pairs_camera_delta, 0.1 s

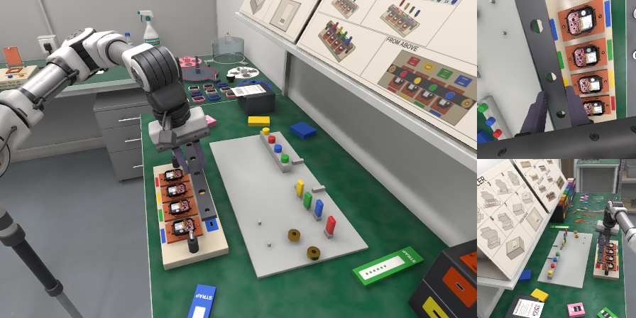R -98 13 637, 21 76 62, -94 34 -9, 28. Base. Camera 506, -2 -80 -59

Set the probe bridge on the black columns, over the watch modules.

position x=-29 y=+17 z=+1 rotation rx=-0.6 ry=-2.3 rz=+2.4 grip=-6
